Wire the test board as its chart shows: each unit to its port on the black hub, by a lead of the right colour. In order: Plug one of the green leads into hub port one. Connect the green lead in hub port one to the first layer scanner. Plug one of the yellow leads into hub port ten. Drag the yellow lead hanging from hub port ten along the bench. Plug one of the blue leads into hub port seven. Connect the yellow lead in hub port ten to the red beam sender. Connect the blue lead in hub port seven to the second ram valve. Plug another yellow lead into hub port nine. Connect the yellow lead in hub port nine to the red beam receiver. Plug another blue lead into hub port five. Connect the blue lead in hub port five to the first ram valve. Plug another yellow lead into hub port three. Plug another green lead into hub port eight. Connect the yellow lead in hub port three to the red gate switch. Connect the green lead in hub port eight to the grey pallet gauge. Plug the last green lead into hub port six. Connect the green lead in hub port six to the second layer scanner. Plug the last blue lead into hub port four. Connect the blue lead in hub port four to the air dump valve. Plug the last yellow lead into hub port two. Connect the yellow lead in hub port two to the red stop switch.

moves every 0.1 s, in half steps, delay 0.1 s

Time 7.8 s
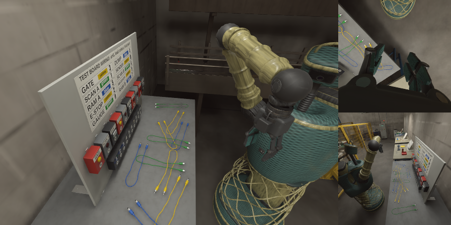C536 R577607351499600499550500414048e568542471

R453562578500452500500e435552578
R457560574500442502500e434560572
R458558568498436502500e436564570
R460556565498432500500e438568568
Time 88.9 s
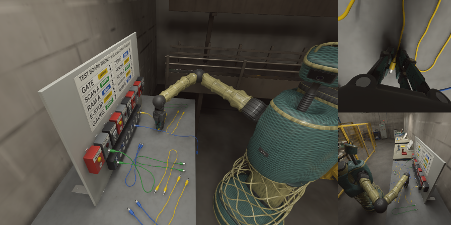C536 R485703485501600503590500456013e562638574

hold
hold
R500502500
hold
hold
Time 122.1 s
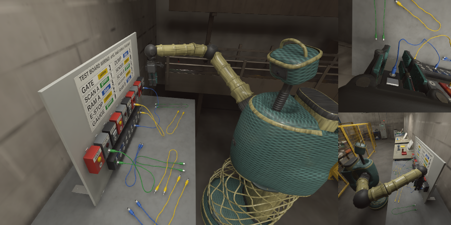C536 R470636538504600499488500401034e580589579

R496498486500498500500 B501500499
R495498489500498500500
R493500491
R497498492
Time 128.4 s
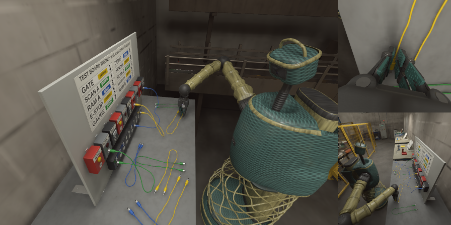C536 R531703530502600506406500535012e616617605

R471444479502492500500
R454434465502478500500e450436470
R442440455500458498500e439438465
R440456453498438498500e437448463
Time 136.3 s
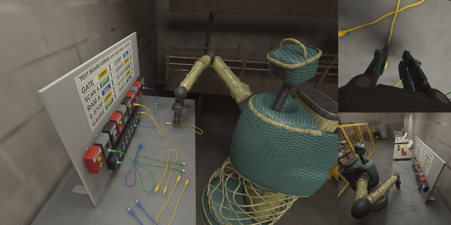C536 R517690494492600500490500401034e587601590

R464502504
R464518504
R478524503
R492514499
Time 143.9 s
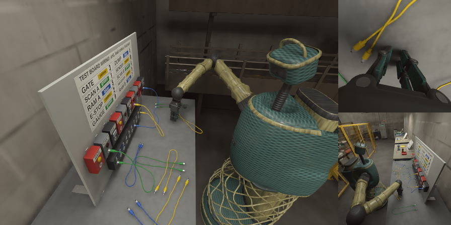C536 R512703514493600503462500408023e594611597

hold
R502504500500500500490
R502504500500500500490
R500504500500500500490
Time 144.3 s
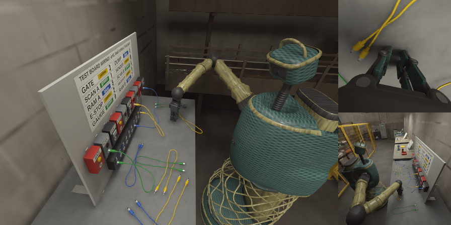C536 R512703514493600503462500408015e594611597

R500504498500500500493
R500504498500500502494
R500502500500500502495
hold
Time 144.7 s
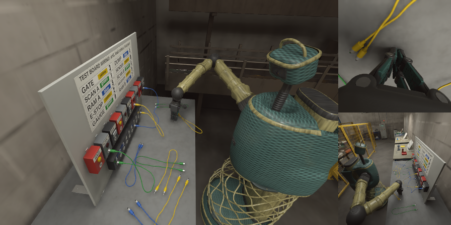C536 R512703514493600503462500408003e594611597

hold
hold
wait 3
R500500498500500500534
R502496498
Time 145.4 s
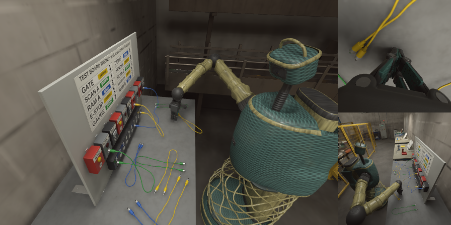C536 R512703514493600502462500408000e594611597

R502484500
R502470502e510498503
R503456508e519496504
R503454512e525496507
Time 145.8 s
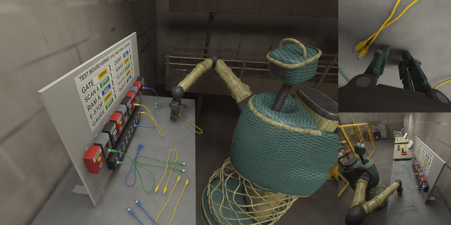C536 R513698514493600502462499408034e597610598

R503470508e515500504
hold
hold
hold
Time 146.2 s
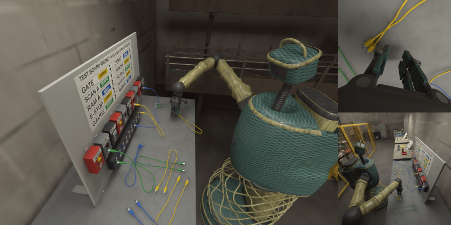C536 R513693516493600502462499408034e599610598

R515490488502502500500
R530480478500506500500
R548476464500524498500
R563476452497544494500
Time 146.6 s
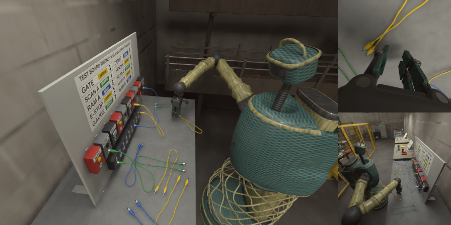C536 R518691513493600503457500410034e600608598

R572482445495558495500e503484494
R576488443495566495500e501484494
R572502447495560495500e497482492
R563512452495546495500e493486493
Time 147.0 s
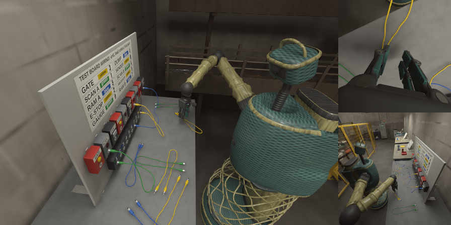C536 R534688501497600502423499437034e601604596

R542524467498526496500e490496497
R522530483
R507522493
hold
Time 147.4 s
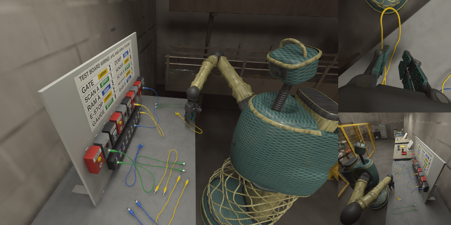C536 R542693495499600501413500450034e598603595

hold
hold
R500518502498506500483
R500536504498510500500
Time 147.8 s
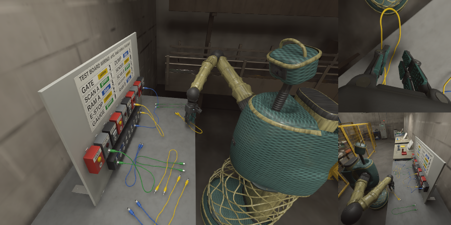C536 R542694495499600500413500451034e598604596

R502538502500506500500
R502534498
R500526498
R500518500e494512503
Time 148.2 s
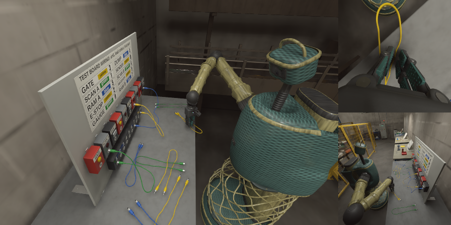C536 R542702495500600500411500454017e595606595

R500510500
hold
R500504500500500500483
hold
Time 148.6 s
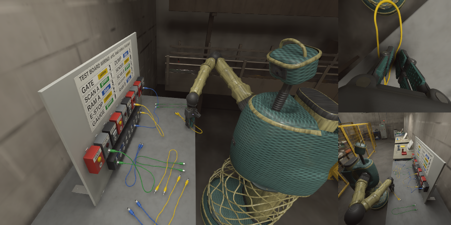C536 R542703495499600500411499454017e595607596

hold
R500502498
hold
hold
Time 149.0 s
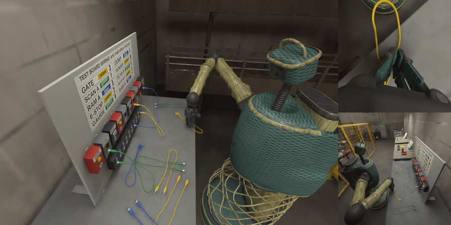C536 R542704495499600500411500454004e595607596

R492498487
R485494474
R472492455500506500500
R463494444500512500500e428464450
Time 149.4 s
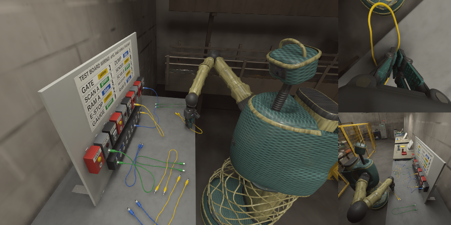C536 R538703490500600500410500456004e587602590

R460496438500520500500e423466445
R460498438498530500500e429468442
R458498437498534502500e430470440
R460498436500534500500e432474438
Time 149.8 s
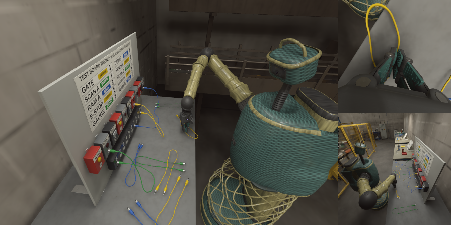C536 R529702476500600500403500475004e570594577

R460500438500534500500e438476437
R460502438498534502500e444478438
R460502438498526502500e446486440
R463502442500514500500e449492444
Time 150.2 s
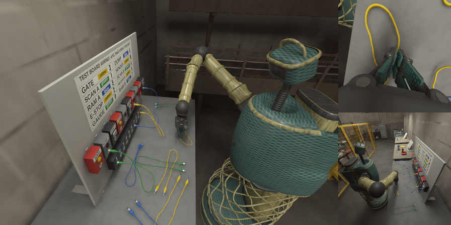C536 R521702462500600501400500498004e557589562

R470504453500506500500e458498455
R478504468498502502522
R490504485
hold
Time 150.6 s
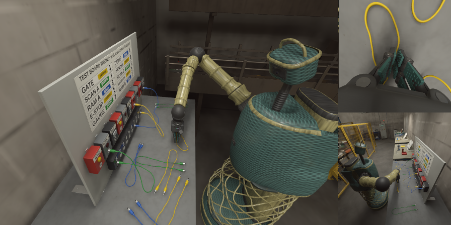C536 R516703455500600500400500501023e550589555

hold
hold
hold
R500490500500496500508
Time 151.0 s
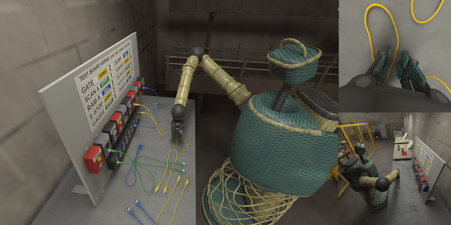C536 R516703455499600500400499501025e550589555

R500472502500490500500
R509450509500480500500e528486519
R518436516500474500500e540486531
R529440527500470500500e549492542
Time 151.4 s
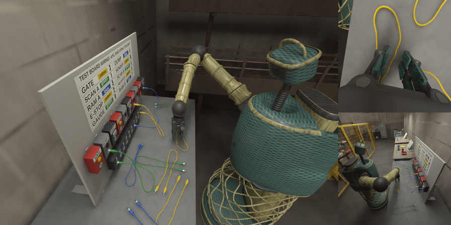C536 R518693457499600500401499488034e556586559

R541458535500468500500e552500548
R543486535500472500500e542512547
R536514530502478498500
R520530518502488498500
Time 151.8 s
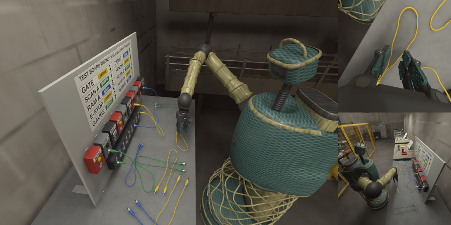C536 R526689464499600500406499467034e565588569

R509530507
R504518502
hold
hold
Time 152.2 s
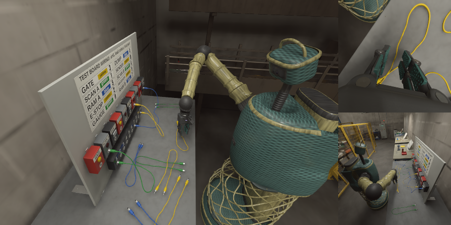C536 R527694465500600500406500466034e565589569

hold
R496514497500490500483
R491530495500480500500e479522496
R493538495500486500500e477524497
R498534498e484518498
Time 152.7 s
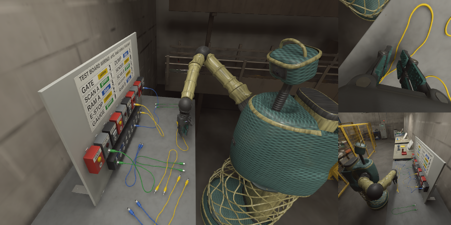C536 R526698465500600500409500457017e561593568

R502526500
R500518500
R500510500
hold
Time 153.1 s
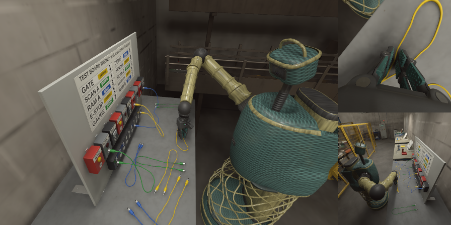C536 R526703465500600500410500457016e559594568

R500504498500498500484
hold
R502504500500500500500
hold
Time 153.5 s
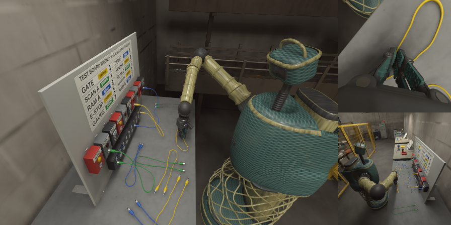C536 R526703464500600500410500456003e559594568

hold
hold
hold
R502486502
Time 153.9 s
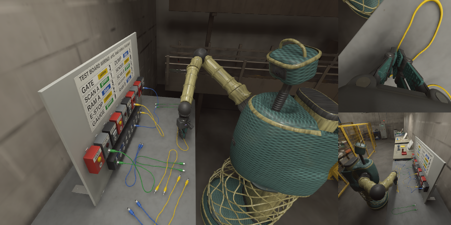C536 R526703464499600500410499456003e559594568

R504470503
R507452509e530486516
R508442517e539486525
R509442527e548488530
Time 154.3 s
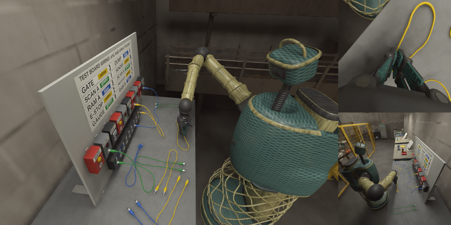C536 R527696466499600500410499456003e566591572

R510446533e552492534
R513452539e555500538
R512458547502502500500e559504539
R512464553502508500500e561510541
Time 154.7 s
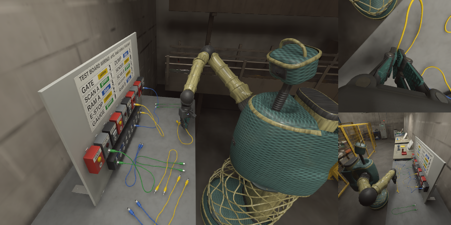C536 R530684474499600500410499457003e579591581

R513470555502512498500e562516543
R513480559502516498500e559522541
R511490561502518500500e559528541
R511500561502520500500e557534539
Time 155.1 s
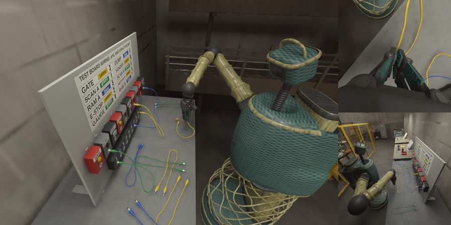C536 R533678487500600500406500466003e593597591

R511514559502520500500e551540536
R510532549502520500500
R508546535502520500500
R506556515500518500500
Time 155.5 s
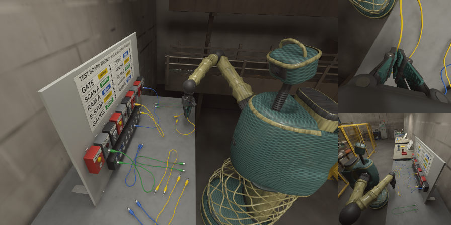C536 R535683499500600500402500481003e602605597

R504560498500516500500
R502560484500514500500e467508492
R503556473500508500500e458506487
R503546475500504500500e462500486
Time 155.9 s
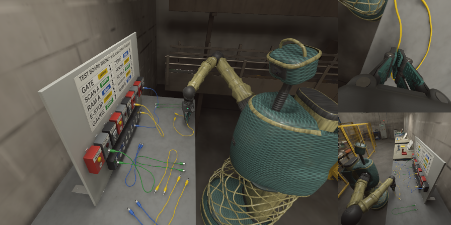C536 R536697498500600500400500492003e595607596

R502532480e473500491
R501514488
hold
hold
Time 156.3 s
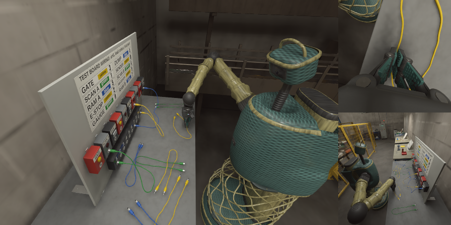C536 R536703495500600500400500493003e591607594

R500500500
hold
hold
R500498500500500500530
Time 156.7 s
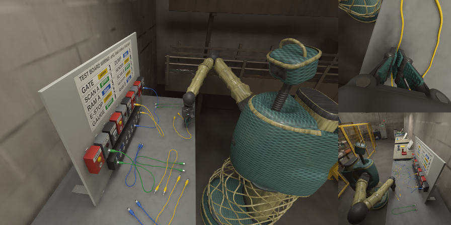C536 R536703495500600500400500493003e591607594

hold
hold
hold
hold
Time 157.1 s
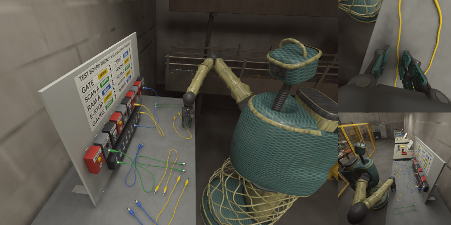C536 R536703495500600500400500493034e592607594

R500484498
R500466498
R502452498
R500448500
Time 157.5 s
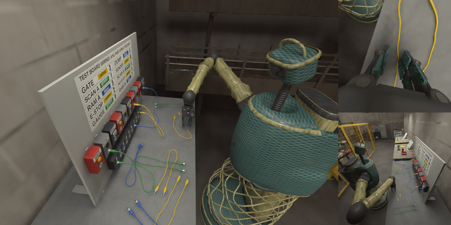C536 R536698495500600500400500493034e594605594

R500464500
R500486498e502500502
hold
hold
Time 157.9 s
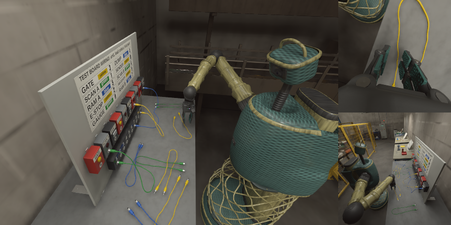C536 R536691495500600500400500493034e596604595

hold
R493490507
R482480516
R467470528502506500500
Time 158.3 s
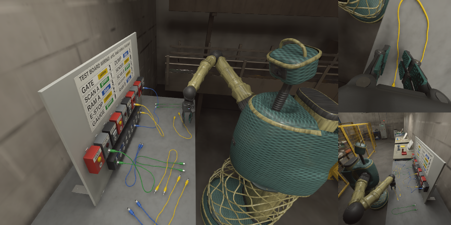C536 R535690496500600500400500493034e597604595

R450464540506512501534
R438464550508518501500e502490496
R434468554510520501500e495492495
R441486549508516501500
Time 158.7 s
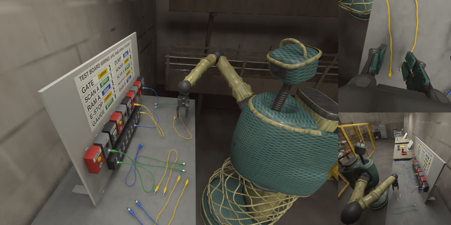C536 R523682506500600504400500504068e598602595

R456504538506510501500
R474520521
R489526507
R498518500
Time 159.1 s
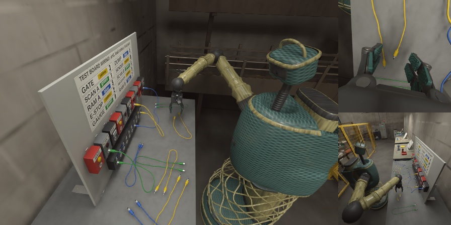C536 R515684513500600507400500510068e596602594

hold
hold
hold
R494514499500504500466
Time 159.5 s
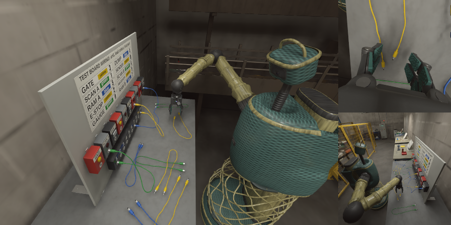C536 R515686513500600507400499510068e595602594

R488530499500506500460
R488550499500508500460e478516499
R492562499500510500470e476522501
R496554498
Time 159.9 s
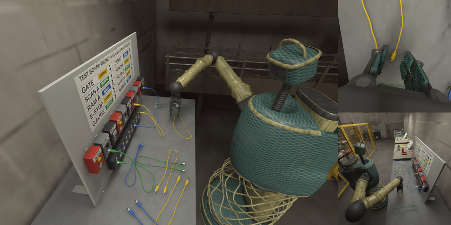C536 R513694513501600507401500515024e590605593

R500538498
R502526498
R502518500
R500510500
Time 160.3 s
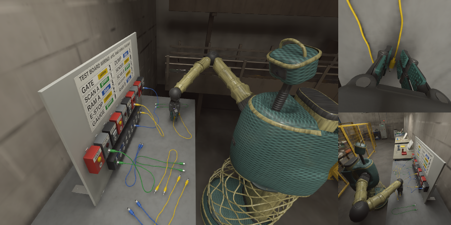C536 R512702513501600507401500516024e588606593

hold
hold
R500504498500500500490
R500504498500500500490
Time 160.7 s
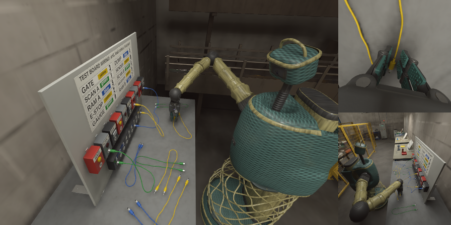C536 R512703513501600507401499516024e588606593

R500504498500500500490
R500502500500500500486
hold
hold
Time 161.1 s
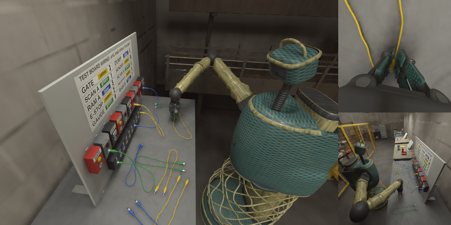C536 R512703513501600506401499516012e589606593

hold
hold
R498486498
R494466497502498500500e502490498
R482444488502486500500e495482491
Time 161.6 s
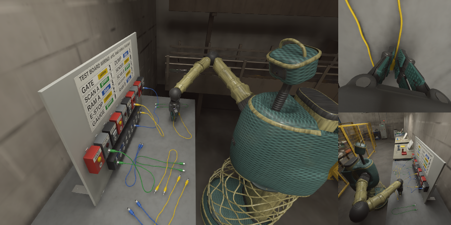C536 R512699512500600507401499516012e589605593

R469434480500470500500
R461438475500452500500
R456452471500436500500e471480477
R454464469500428500500e467490478
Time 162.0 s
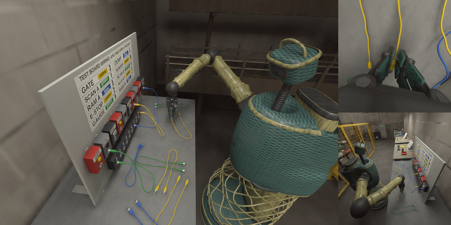C536 R504686507498600507402499480012e585600588

R452472470500428500500e465492478
R450476470500428500500e463494476
R448480468500428500500e461498477
R446486468500426500500e461502479
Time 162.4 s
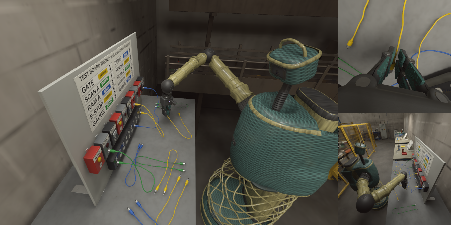C536 R493681500495600505427500431012e576598583

R444488470498428502500e461506479
R440492471498428502500e459508477
R436498473500432502500e454512473
R427506479500448502500e450512468
